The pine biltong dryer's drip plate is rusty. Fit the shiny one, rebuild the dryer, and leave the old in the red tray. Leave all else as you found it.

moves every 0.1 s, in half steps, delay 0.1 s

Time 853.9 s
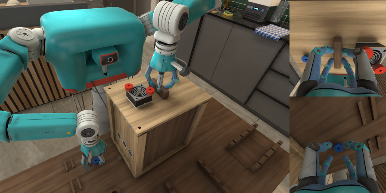C541 R461658330500600500424500565042t500472623i527500623m500528623r473500623e391587317 L517584356502600502480503402027t500519621i521500622m500479622r480500622e555527417

L501490504i461499468m502539468r537499472
L498502502i461499468m502539468r537499472
L498508502t501475484i461499468m502539468r537499472
L498506502i461499467m502539468r537499472
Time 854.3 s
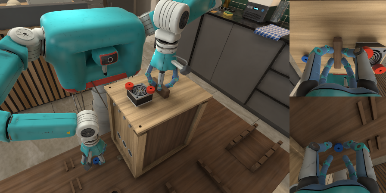C541 R461658330500600500424500565042t500472623i527500623m500528623r473500623e391587317 L517583357501600502480502402027t500519621i521500622m500479622r480500622e556527417

L498502502i461499467m502539468r537499472
Li461499467m502539468r537499472
Li461499467m502539468r537499472
Li461499467m502539468r537499472
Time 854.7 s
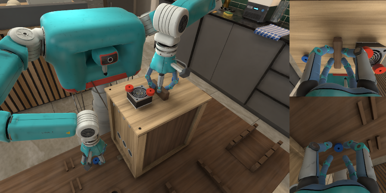C541 R461658330500600500424500565042t500472623i527500623m500528623r473500623e391587317 L517585357501600502480502402027t500519621i521500622m500479622r480500622e556528417

L498494502i461499467m502539468r537499472
L498500502i461499467m502539468r537499472
L498508502i461499467m502539468r537499472
L498510502i461499467m502539467r537499472
L498508500i461499468m502539468r537499473
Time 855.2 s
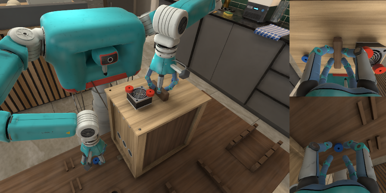C541 R461658330500600500424500565042t500472623i527500623m500528623r473500623e391587317 L517587357502600502479502402027t500519621i521500622m500479622r480500622e556528417

L498502502i461499468m503539468r536499473
Lt501475485i461499467m503539468r536499473
Li461499467m503539468r536499473
Li461499467m503539468r536499473
Lt501475485i461499467m503539468r536499473
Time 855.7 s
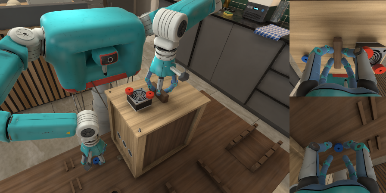C541 R461658330500600500424500565042t500472623i527500623m500528623r473500623e391587317 L517588357501600502479502402027t500519621i521500622m500479622r480500622e557529416

Lt501475485i461499467m503539468r536499473
Lt501475485i461499467m503539468r536499473
Lt501475485i461499467m503539468r536499473
L498502502t500480489i468499477m502532478r529499481
L498500502t500493497i487500494m501513494r511499495
Lt500501500i501500500m500499500r499500500
Lt500502500i502500500m500498500r498500500
Lt500503500i503500500m500497500r496500500
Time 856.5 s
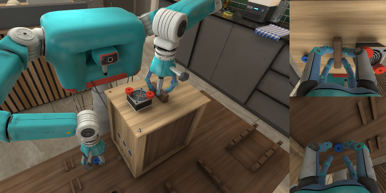C541 R461658330500600500424500565042t500472623i527500623m500528623r473500623e391587317 L517588357501600502479502402032t500522622i523500622m500477622r478500622e557529416

hold
Lm500499500
hold
L500492502
L500474502
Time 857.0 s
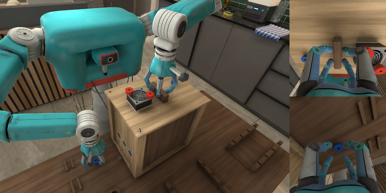C541 R461658330500600500424500565042t500472623i527500623m500528623r473500623e391587317 L517588357501600502479502402035t500524622i525500622m500475622r475500622e557529416

L501458504500496500500
L504460509500484500500
L509472515500472498500t500502500i501500500m500499500r498500500
L514488518500464498500t500503501i502500501m500498501r498500501
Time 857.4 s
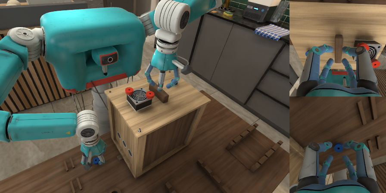C541 R461658330500600500424500565042t500472623i527500623m500528623r473500623e391587317 L518582357501600502485502401036t500524622i525500622m500475622r475500622e556526418

L514498520498462500500r498500501
L514502520498464500500t500502501i502500501e509486523
L512504520500464500500m500499500
L512504518500462500500r499500500
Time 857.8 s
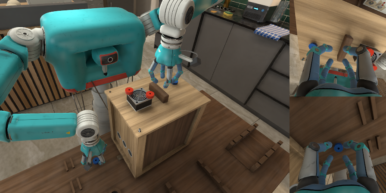C541 R461658330500600500424500565042t500472623i527500623m500528623r473500623e391587317 L522581362501600502515501401040t500527623i527500623m500473623r473500623e559523424

L514504518500462498500
L514502520498464498500
L514502520498464500500
L514504520500464500500
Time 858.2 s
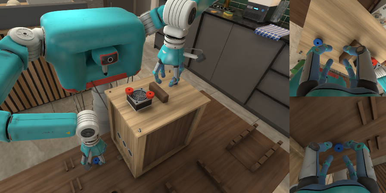C541 R461658330500600500424500565042t500472623i527500623m500528623r473500623e391587317 L524583365501600501539500408041t500527623i527500623m500473623r472500623e560522427

L514504518500464500500
L514504518500464500500
L512504520500464500500
L514504520500462500500
